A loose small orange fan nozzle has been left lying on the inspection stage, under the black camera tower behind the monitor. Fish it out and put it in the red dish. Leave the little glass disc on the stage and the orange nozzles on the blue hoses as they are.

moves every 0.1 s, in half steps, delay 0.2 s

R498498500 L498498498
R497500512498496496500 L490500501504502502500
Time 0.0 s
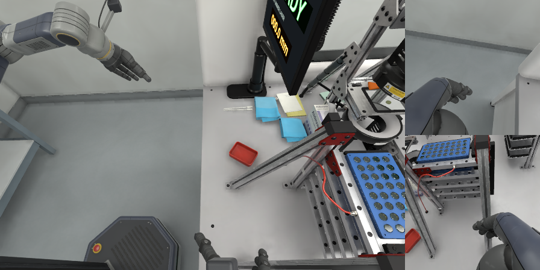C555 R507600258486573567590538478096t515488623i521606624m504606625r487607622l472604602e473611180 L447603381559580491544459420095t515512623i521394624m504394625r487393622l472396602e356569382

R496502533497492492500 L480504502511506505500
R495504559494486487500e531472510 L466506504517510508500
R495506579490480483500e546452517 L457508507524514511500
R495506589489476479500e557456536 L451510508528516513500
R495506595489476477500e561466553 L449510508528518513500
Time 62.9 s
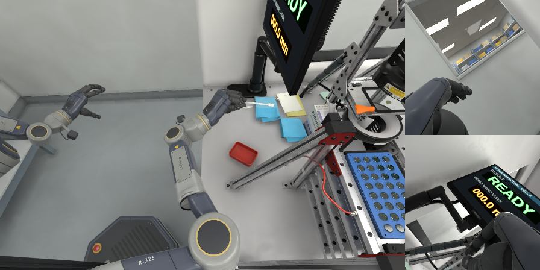C555 R523621363589537526518419556000t516539625i516554626m506544566r490542559l478541553e499606261 L385645393531571563469571436095t515512623i521394624m504394625r487393622l472396602e295584345

R474538539466496488500e473498547
R473540540466496488500
R473538540464498488500
R473540540464498488500
R473540540466496488500
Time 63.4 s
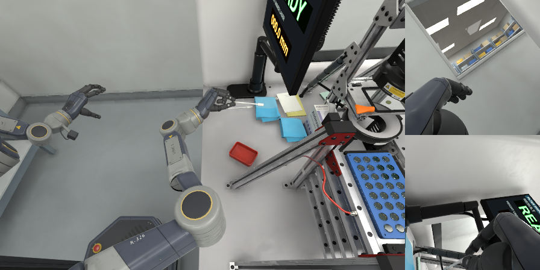C555 R516632375593533515508440580000t515539625i516554626m506544566r490542559l478541553e492605274 L385645393531571563469571436095t515512623i521394624m504394625r487393622l472396602e295585345

R474540539466496488500
R474538539466498488500
R474540539464498488500e449510544
R480548533464496488500e450514540
R489554525469496490500
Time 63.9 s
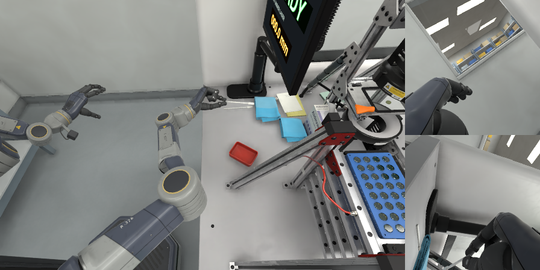C555 R509643386596526507501470595000t515539625i516554626m506544566r490542559l478541553e481609287 L385645393531571563469571436095t515512623i521394624m504394625r487393622l472396602e295585345

R501558512475498491500
R508552501483498494500
R508538497490498497500
R504526498
R500520498500500500500
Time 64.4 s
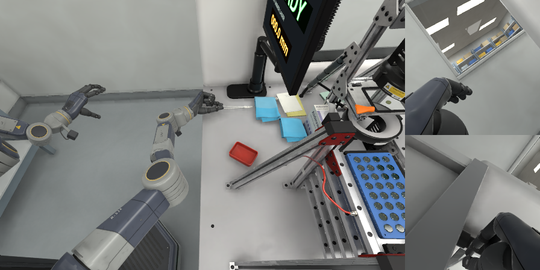C555 R508658392598518502498497600000t515539625i516554626m506544566r490542559l478541553e470615294 L385645393531571563469571436095t515512623i521394624m504394625r487393622l472396602e295585345

R500520496
hold
hold
R500498498
hold
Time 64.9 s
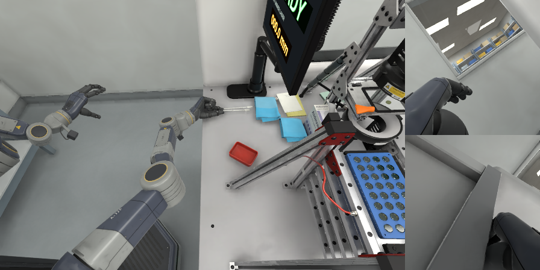C555 R508664392598517502498499600000t515539625i516554626m506544566r490542559l478541553e468619295 L385645393531571563469571436095t515512623i521394624m504394625r487393622l472396602e295585345

hold
Rt501506498i501495498
Rt500502499i500498499
Rt500499500i500501500
Rt500498500i500502500
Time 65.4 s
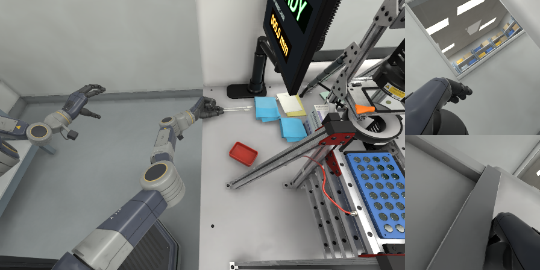C555 R508664392598517502498499600000t515539625i516554626m506544566r490542559l478541553e468619295 L385645393531571563469571436095t515512623i521394624m504394625r487393622l472396602e295585345

Rt500497500i500503500
Rt500496500i499504500
Rt500493500i499507500m500500502r500500502l500499502
Rt500495500i499505500r500500503l501498503
Rm500500502r499501503l501498503
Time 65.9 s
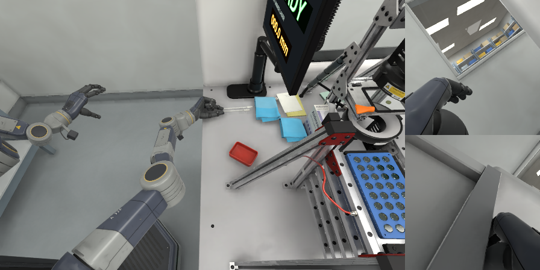C555 R508664392598517502498499600002t515535625i516558626m506545566r490542559l478541553e468619295 L385645393531571563469571436095t515512623i521394624m504394625r487393622l472396602e295585345

Rt500500499m500500502r500500502l501499503
Rm500500502r500500502l500500502
Rm500500502
Rm500500502r500500502l500500501
Rm500500502r500499501l500500501
Rm500500502r500499501
Rm500500502r500499501l500501501
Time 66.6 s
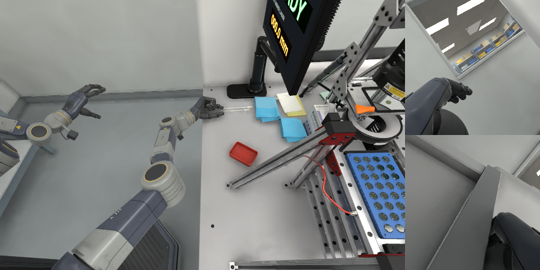C555 R508664392598517502498499600007t515531624i515562626m506544572r490541565l479538559e468619295 L385645393531571563469571436095t515512623i521394624m504394625r487393622l472396602e295585345

hold
R500496496t500499500i500501499m500499501
R494480497m500499501
R487464495t501496500i500504500
R495456489504500502500t500497500e521466493
R512452478508502501500t500495500i499505500e532466484
R536446463514502502500t500494500i500506500e553470468
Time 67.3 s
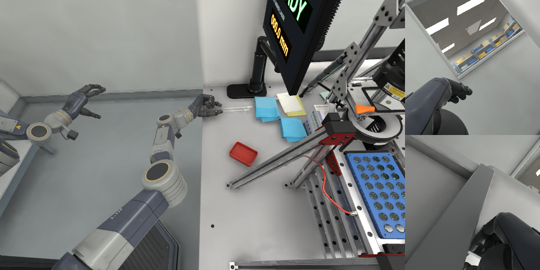C555 R506659392598518503498499600010t515529624i515565625m506544574r490541566l479539560e470617294 L385645393531571563469571436095t515512623i521394624m504394625r487393622l472396602e295585345

R555442451519502504500t500496500i500504500e565466452
R564436446521502504500t500495500i500505500e562462448
R562434446523502503500t500496500e556462445
R560432446521502504500i500503500
R558430449519502504500
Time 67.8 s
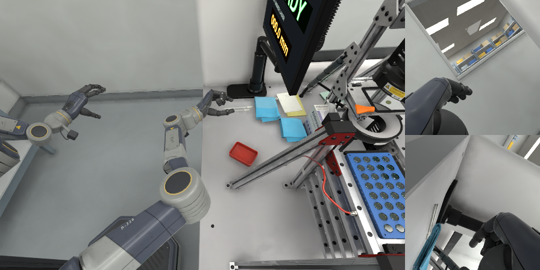C555 R519643381598520504499483599021t515522624i515572625m506543574r490541566l479539560e484606284 L385644393531571563469571436095t515512623i521394624m504394625r487393622l472396602e295584345

R558428449521504504500
R558430449521504504500e531466442
R563438450516502502500
R569448453510504499500
R580468460497506494500
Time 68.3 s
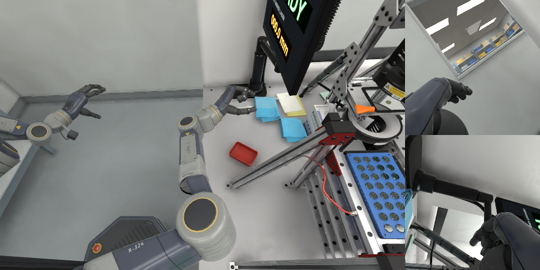C555 R535624367597522506502465594024t515520624i515574625m506543574r490541566l479539560e496597267 L385644393531571563469571436095t515512623i521394624m504394625r487393622l472396602e295584345

R589488467487508490500e506490481
R591500471482508488500e501492494
R589498473481508490500e500494498
R582496474483508492500e498496502
R574494475485506492500
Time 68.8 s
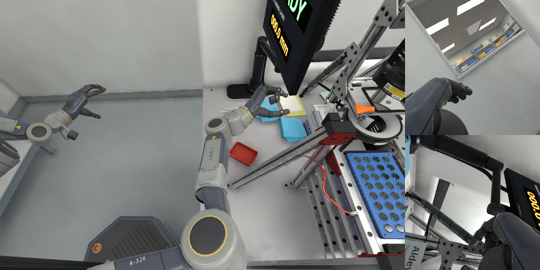C555 R559619358599515498506472596024t515520624i515574625m506543574r490541566l479539560e500593258 L385645393531571563469571436095t515512623i521394624m504394625r487393622l472396602e295585345

R568492478487506493500
R564490480490506497500
R558490481490506497500
R554488481492506497500
R546488484494504499500
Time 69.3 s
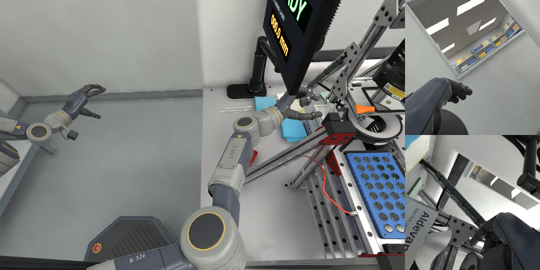C555 R580617351599509489512486598024t515520624i515574625m506543574r490541566l479539560e499593260 L385645393531571563469571436095t515512623i521394624m504394625r487393622l472396602e295585345

R541488485494504501500
R535488486496504500500
R531488488496502500500
R529488490496502500500
R529486488498502500500
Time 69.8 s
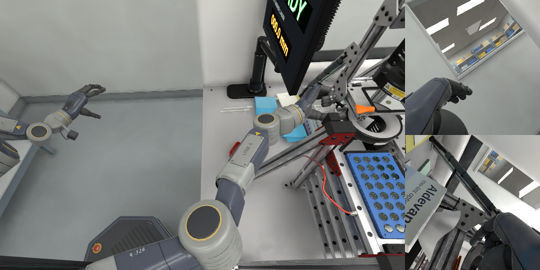C555 R592614348599508485516491598024t515520624i515574625m506543574r490541566l479539560e498595263 L385645393531571563469571436095t515512623i521394624m504394625r487393622l472396602e295584345

R529486488498502500500
R525488489498502500500
R513494492498502500500
hold
hold
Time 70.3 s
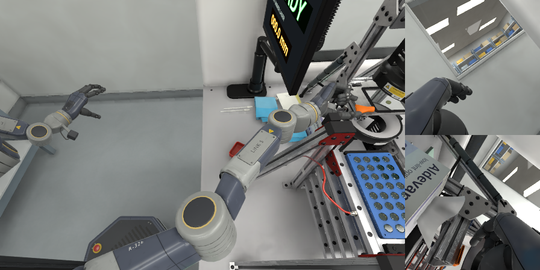C555 R599611345598508483518494598024t515520624i515574625m506543574r490541566l479539560e496597267 L385645393531571563469571436095t515512623i521394624m504394625r487393622l472396602e295584345

hold
R505500493
R511502493
R513504494
R512504497500500502500
R509504495
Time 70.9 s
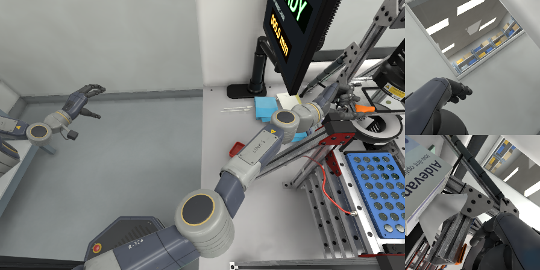C555 R600612345598508482518494598024t515520624i515574625m506543574r490541566l479539560e495598269 L385644393531571563469571436095t515512623i521394624m504394625r487393622l472396602e295584345

R505502493502500502500
R501502494
hold
hold
hold
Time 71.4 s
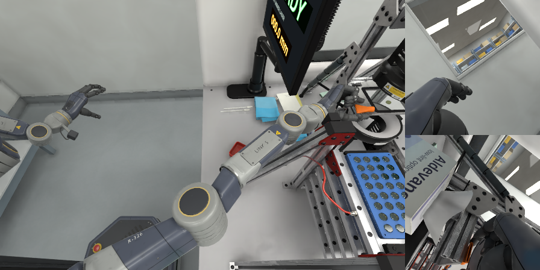C555 R603613344598510482518494598024t515520624i515574625m506543574r490541566l479539560e493601273 L385645393531571563469571436095t515512623i521394624m504394625r487393622l472396602e295584345

Rt500505500i499496500
hold
Rt500505500i500495500
Rt500504500i500495500
Rt500504500i500495500
Ri500495500
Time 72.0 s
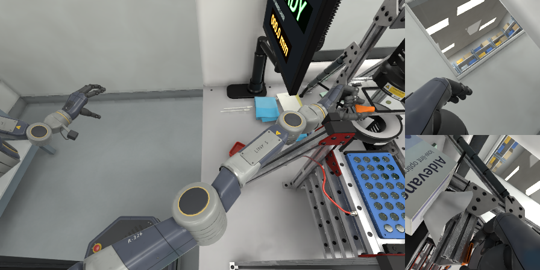C555 R603613345598510482518494598016t515525624i515569625m506543574r490541566l479539560e493602273 L385645393531571563469571436095t515512623i521394624m504394625r487393622l472396602e295584345

Rt500504500i500495500
Rt500504500i501495500
Rt501500500i500498500
Rt501504499i501495498m500500499r500500499l500500499
Rt501506498i501493498m500500497r500500497l501500497
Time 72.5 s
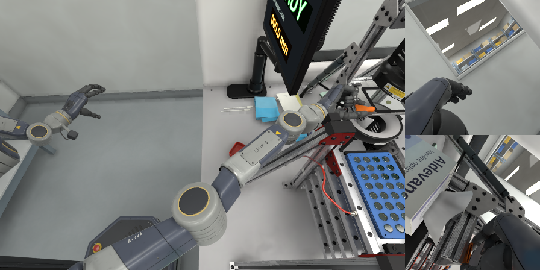C555 R603613345598510482518494598010t515529625i515564626m506543574r490541566l479539560e493602273 L385645393531571563469571436095t515512623i521394624m504394625r487393622l472396602e295584345

Rt500508498i501493498
Rm500500497r500500497l501500497
Rm500500497r500500497
Ri501493498m500500497l500500498
Rm500500497r500500497l500501498
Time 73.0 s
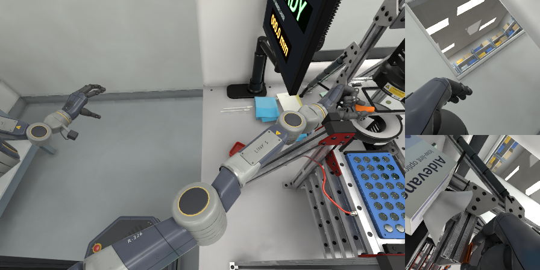C555 R603613345598510482518494598009t515529624i515563625m507544570r490541562l479539556e493602273 L385645393531571563469571436095t515512623i521394624m504394625r487393622l472396602e295585345

Rm500500497
Rm500500497r500501498l500501498
R498498496
R498496496
R496492498500500498500t501507498m500501499r499501499
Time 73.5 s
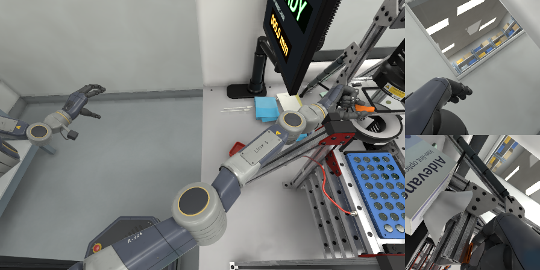C555 R603613345598510482518494598009t515529624i515563625m507544566r490541558l479541553e493602273 L385645393531571563469571436095t515512623i521394624m504394625r487393622l472396602e295585345

R496490498
R496490497500500498500
R495494495500500498500
R497496494
hold
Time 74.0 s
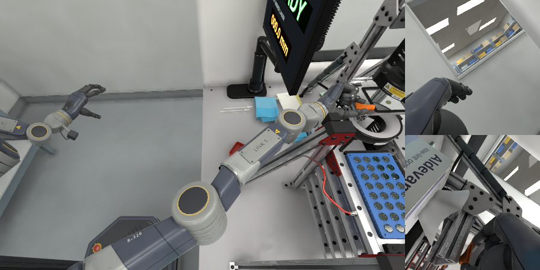C555 R603611345598508482518494598009t515530624i515563625m507545565r490542558l479541552e493601273 L385645393531571563469571436095t515512623i521394624m504394625r487393622l472396602e295584345

hold
hold
R498500496t500501500i500498500
R496496497502500500500i500499500m500500501
R492490497506502497500t500497501i500503501m500499503r500499502l500500502
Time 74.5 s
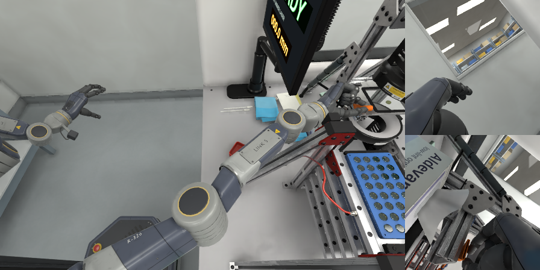C555 R603611345598508482518494598000t516536622i516557624m507545565r490542558l479541552e493601273 L385645393531571563469571436095t515512623i521394624m504394625r487393622l472396602e295584345

R485488496514502498500t500492502i499509502m500499504r500499506l501499505
R477492497523502503500t500491502i499510502m499499507r500498505l501498504e514472478
R473494497529504505500t499493501i499508501m499500506r500500502l500500502
R471496497531504506500m500500505r500500502l500500502
R477498497533504508500l500500502
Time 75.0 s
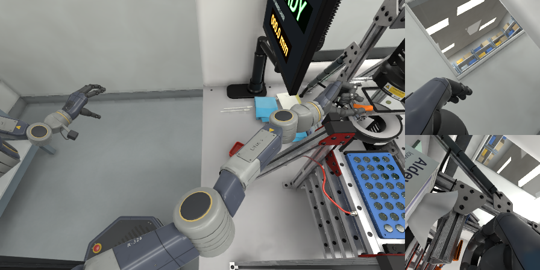C555 R599609345598511482520481596011t515528624i515565626m506543571r490540563l479539557e495596269 L385645393531571563469571436095t515512623i521394624m504394625r487393622l472396602e295585345

R488500497533504508500t500499500m500500501r500500502
R496502497533504510500r500500502l500500501
R497502494535504510500
R497502494535502510500
R495502495535502510500
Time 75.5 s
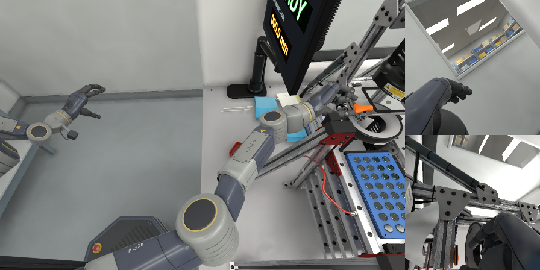C555 R595610345595525485526451583015t515526624i515568626m506543574r490540566l478539559e497595265 L385645393531571563469571436095t515512623i521394624m504394625r487393622l472396602e295584345

R495502495535504508500
R498502496533502508500e499508508
R498502496533502510500
R497500494535502510500
R499502492535502510500
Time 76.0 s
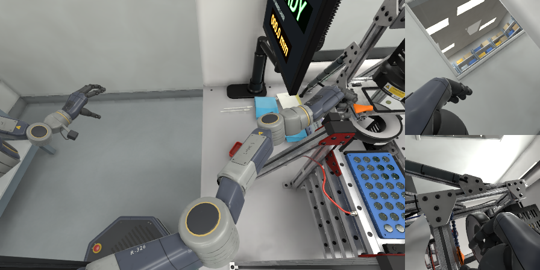C555 R595611345593536492532431565015t515525624i515568626m506543574r490540566l478539559e497597265 L385645393531571563469571436095t515512623i521394624m504394625r487393622l472396602e295585345

R501500492535504510500
R503502494535504510500
R503502496533502510500
R503500494533502510500
R503500494535502510500
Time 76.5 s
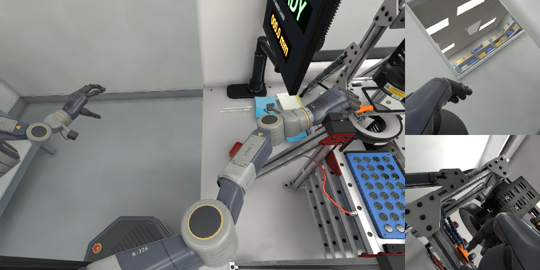C555 R595612344589546504541417537015t515525624i515568626m506543574r490540566l478539559e498600265 L385644393531571563469571436095t515512623i521394624m504394625r487393622l472396602e295584345

R503502494533502508500
R507502493529502509500
R511500495525502507500
R518498496521502506500
R518498496515500504500
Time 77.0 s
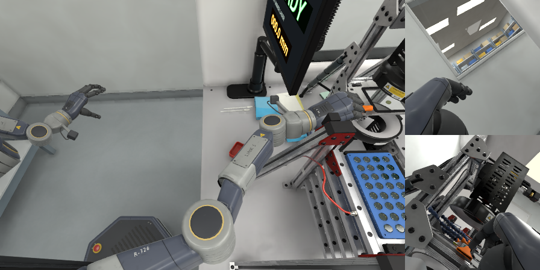C555 R597613344585550518549414510015t515525624i515568626m506543574r490540566l478539559e497603265 L385645393531571563469571436095t515512623i521394624m504394625r487393622l472396602e295584345

R514498496508500503500
R512498497
R510500497
R505498495
R502498496
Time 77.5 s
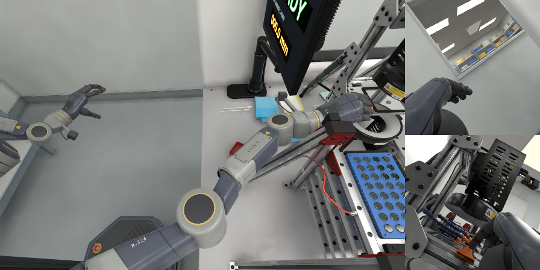C555 R601613344583551522552415502015t515525624i515568626m506543574r490540566l478539559e494605272 L385644393531571563469571436095t515512623i521394624m504394625r487393622l472396602e295584345

hold
hold
hold
Rt500505500i500494500
hold
Rt500505500i500493500
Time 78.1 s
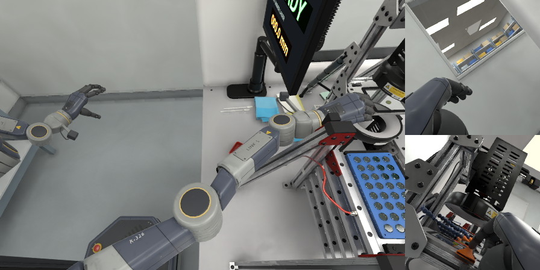C555 R602613344583551522552414502015t515526624i515568626m506543574r490540566l478539559e492606275 L385645393531571563469571436095t515512623i521394624m504394625r487393622l472396602e295584345

Rt500503499i500496499
Rt500507498i501492497m500500497r500500497l501500498
hold
Rt500508498i501492498m500500497r500500497l501500497
Rm500500497r500500497
Rm500500497l500500498
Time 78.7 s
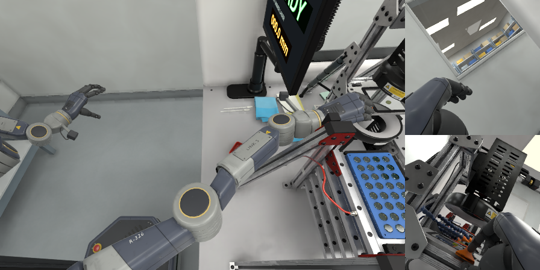C555 R602613344583551522552414502007t515530624i516561625m506543572r490540564l479539558e492606275 L384645393531571563469571436095t515512623i521394624m504394625r487393622l472396602e295584345

Rm500500497r500500497l500500498
Rm500500497l500501498
Rm500500497r500501498l500501498
hold
Rm500501498r500501498l500501499
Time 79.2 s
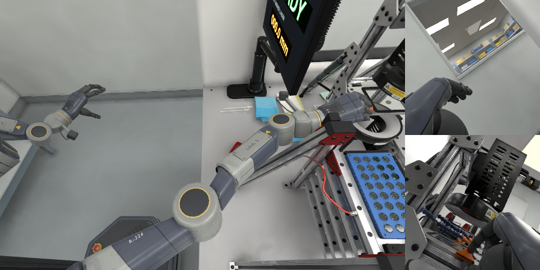C555 R602613344583551522552414502005t515531624i516560625m506544568r490540560l479540554e492606275 L384645393531571563469571436095t515512623i521394624m504394625r487393622l472396602e295585345

hold
hold
R499500494
hold
R499500494502500498500
R500498496
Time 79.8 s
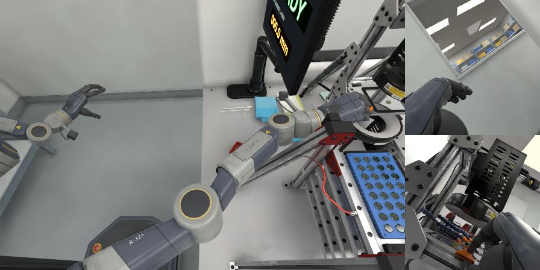C555 R602613344583551522552414502005t515532624i516560625m507545565r490541558l478541553e492605274 L385645393531571563469571436095t515512623i521394624m504394625r487393622l472396602e295585345

hold
R499498494500500498500
Rt501505499r500501500
Ri501495499
R499496494502502498500t501505499
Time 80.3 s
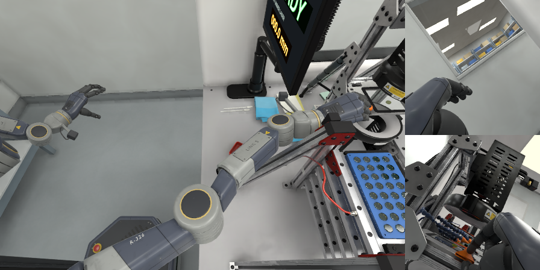C555 R602613344584549522550414501004t515532624i516558625m507545565r490542558l478541553e492606274 L385645393531571563469571436095t515512623i521394624m504394625r487393622l472396602e295584345

hold
R500498496500500498500t500506499i500497499
R500498496500500498500t500507499i500497499
hold
hold
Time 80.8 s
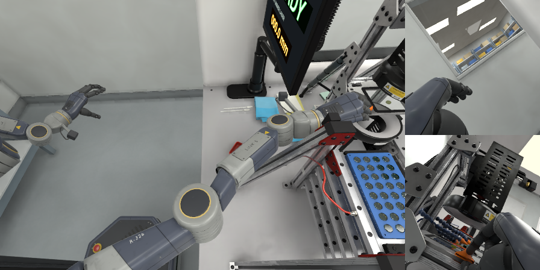C555 R602612344585548522549413501004t515532624i516557625m507545565r490542558l478541553e492606274 L384645393531571563469571436095t515512623i521394624m504394625r487393622l472396602e295584345

R499498494502500498500t501508498i501496499
R499496494
R499496494500500498500
R499496494500500496500i500496499
Rt501508498
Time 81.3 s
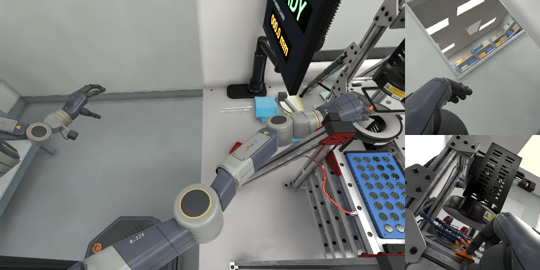C555 R601612344585547523548412500003t515533624i517556625m507545565r490542558l478541553e492606274 L385645393531571563469571436095t515512623i521394624m504394625r487393622l472396602e295585345

hold
hold
R499496494502502498500
R499494494
R499494494502500496500
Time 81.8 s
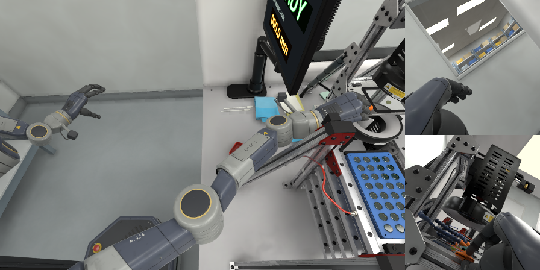C555 R601612344586546522547412500002t515533624i516556625m507545565r490542558l478541553e492606274 L385645393531571563469571436095t515512623i521394624m504394625r487393622l472396602e295584345

R499492494
R498494496500500496500i501495499
R496494497
R496496498502500498500t500503499i501496499
R496494497502500496500t500501500i500497499m500500501r500500501
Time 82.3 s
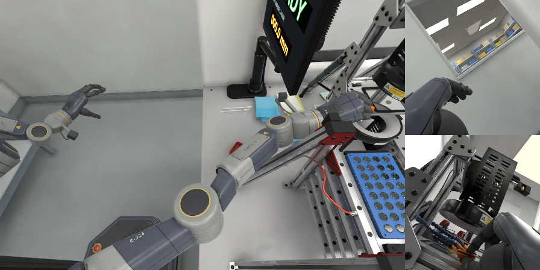C555 R601610343588543522544410499000t516537623i516556625m507545565r490542558l478541553e492606274 L385645393531571563469571436095t515512623i521394624m504394625r487393622l472396602e295584345

R496494497502500496500m500499502l501499501
R497494494r500499502l501499502
R496496498502500498500t500503499m500500502
R496494497502500496500t500504499
R494494497m500500501
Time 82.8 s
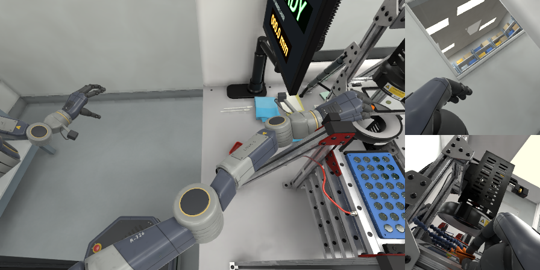C555 R601609343589540522542409498000t515535624i516555625m507544566r490542559l479540554e492606274 L385645393531571563469571436095t515512623i521394624m504394625r487393622l472396602e295584345

R497492494500502498500
hold
Rt500503499
hold
hold
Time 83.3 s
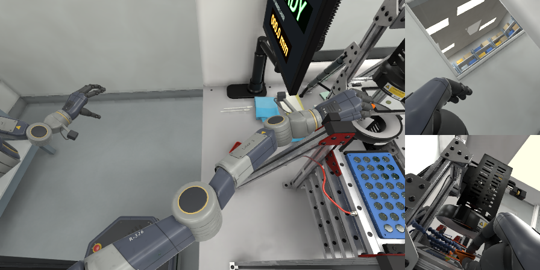C555 R601608344590538522540408498000t515536624i516556625m507544568r490541560l479540554e491606276 L385645393531571563469571436095t515512623i521394624m504394625r487393622l472396602e295584345

hold
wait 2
Re498510498
hold
Re498512500
hold
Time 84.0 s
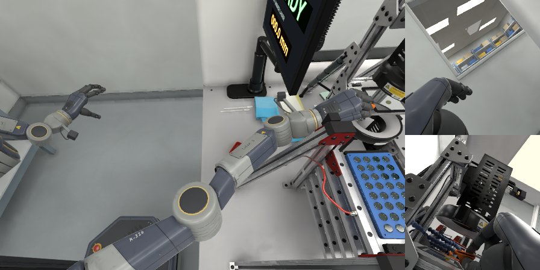C555 R601608344590538522540408498000t515536624i516556625m507544568r490541560l479540554e491607275 L385645393531571563469571436095t515512623i521394624m504394625r487393622l472396602e295585345

Re496512500
hold
Re494512503
R498498496502498498500
Re495512505
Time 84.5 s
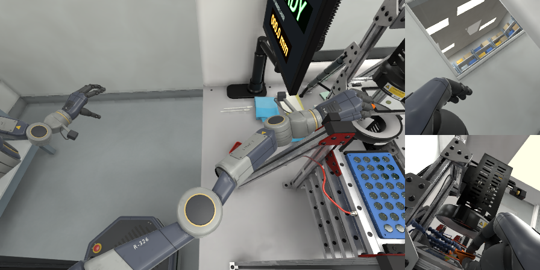C555 R601608344590538522540408498000t515536624i516556625m507544568r490541560l479540554e491610275 L385645393531571563469571436095t515512623i521394624m504394625r487393622l472396602e295584345

hold
R496500497500500500500
Re497510504
hold
Re493508509
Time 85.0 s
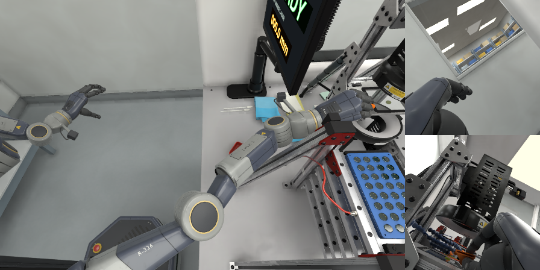C555 R601608344590538523539408498000t515536624i516556625m507544568r490541560l479540554e491612275 L385645393531571563469571436095t515512623i521394624m504394625r487393622l472396602e295585345

R494496497496500498500
R490496497491502495500
R488494497489502493500
R486494500489500495500
R488496497489502495500
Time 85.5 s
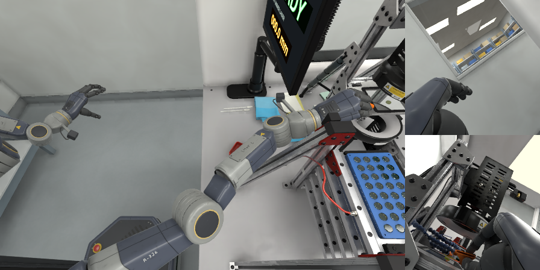C555 R600608344591537521538407501000t515536624i516556625m507544568r490541560l479540554e490616276 L385645393531571563469571436095t515512623i521394624m504394625r487393622l472396602e295585345

R488496497489502495500
R486496498489500495500
R483496496489500495500
R475502497485500496500
R469506498483498496500
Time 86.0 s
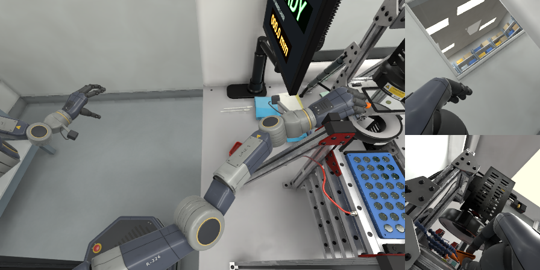C555 R597607344592535516534406510000t515536624i516556625m507544568r490541560l479540554e490621273 L385645393531571563469571436095t515512623i521394624m504394625r487393622l472396602e295585345

R459514497481498496500t501502500e488556481
R447522498477498497500e480564482
R441526497475496497500
R437524495473494495500
R435526496469494496500t500504499i500496499
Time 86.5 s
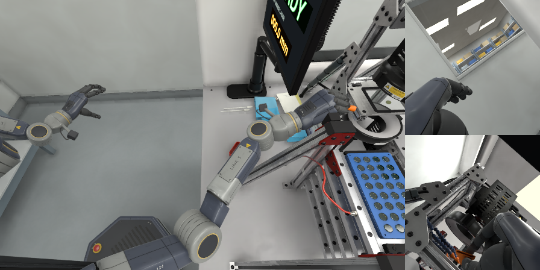C555 R585611344593534510530409529000t516536624i516556625m507544568r490541560l479540554e486639266 L385645393531571563469571436095t515512623i521394624m504394625r487393622l472396602e295584345

R433526498467494496500t500505499i501495499
R434522502465494496500i501494498m500500499r500500499l500500499
R436518504463494494500t500506498i501493497m500500498r500501499
R440514503463494494500i501494498r500501498l500501499
R442510505463492494500t501505499i501495499
